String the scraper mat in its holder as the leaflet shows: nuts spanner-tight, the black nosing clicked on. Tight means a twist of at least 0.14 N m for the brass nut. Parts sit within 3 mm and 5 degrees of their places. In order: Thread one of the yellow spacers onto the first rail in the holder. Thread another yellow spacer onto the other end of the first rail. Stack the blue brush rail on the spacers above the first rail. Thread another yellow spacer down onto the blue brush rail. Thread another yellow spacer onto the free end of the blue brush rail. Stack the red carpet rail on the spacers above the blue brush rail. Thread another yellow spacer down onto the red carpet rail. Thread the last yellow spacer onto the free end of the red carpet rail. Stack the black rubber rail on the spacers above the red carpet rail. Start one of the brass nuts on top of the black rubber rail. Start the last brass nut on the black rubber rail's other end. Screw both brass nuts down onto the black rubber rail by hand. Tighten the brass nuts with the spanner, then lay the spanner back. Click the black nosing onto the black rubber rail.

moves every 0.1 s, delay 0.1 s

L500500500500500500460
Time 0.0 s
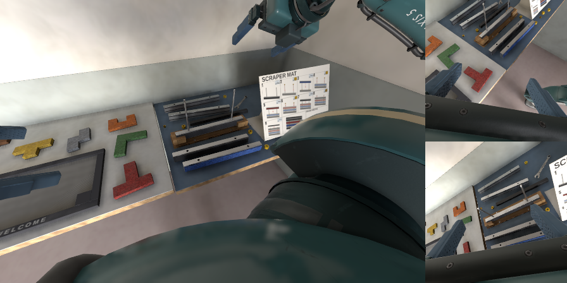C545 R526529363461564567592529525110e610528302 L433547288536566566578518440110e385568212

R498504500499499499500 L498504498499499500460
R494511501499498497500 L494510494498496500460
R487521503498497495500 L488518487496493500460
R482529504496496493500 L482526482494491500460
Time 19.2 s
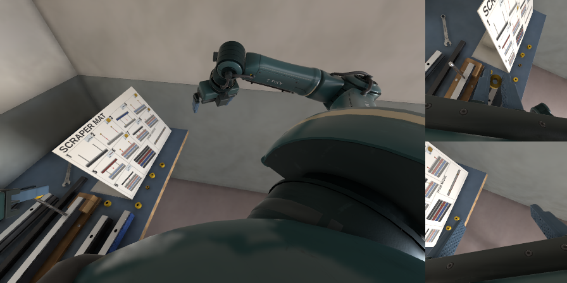C545 R498577369478585547591500542110e583547335 L399585292498575567600500503019e387578189

B495533558
B495534559
B495532557
B496530552
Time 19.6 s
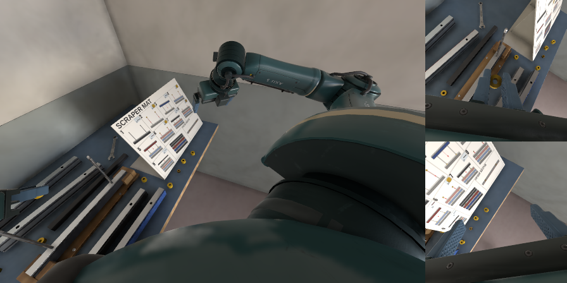C545 R498577369478585547591500542110e583547335 L400585292498574567600500503019e388578190

B497526545
B498520536
B498514526
B499507513
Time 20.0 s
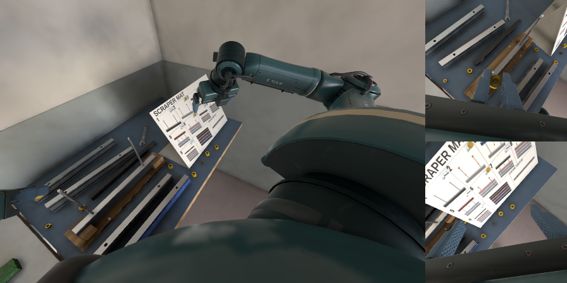C545 R498577369478585548591500542110e583547335 L400585292498574567600500503019e388578190

L501500501
hold
hold
hold
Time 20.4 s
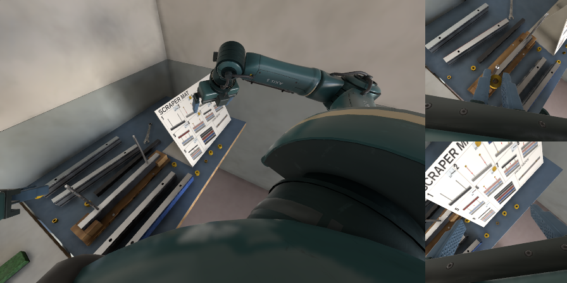C545 R498577369478585547591500542110e583547335 L399585292498575567600500503019e388578189

L500501499
L501503495
L502507491
L501514495500501500500
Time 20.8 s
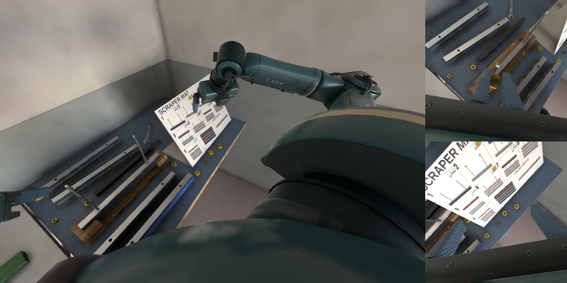C545 R498577369478585547591500542110e583547335 L400587290498575567600500503019e388578187

L499518503
L499515509
L500509510
L500503507
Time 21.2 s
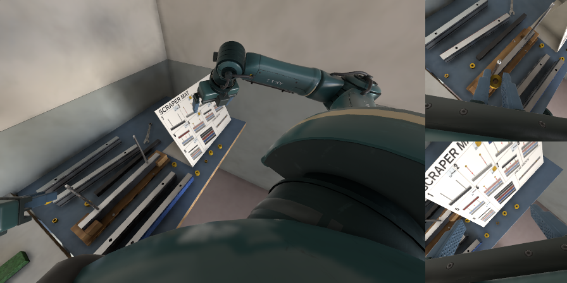C545 R498577369478585547591500542110e583547335 L400593293499575567600500502019e390581188

hold
hold
hold
L500500507
L500500514
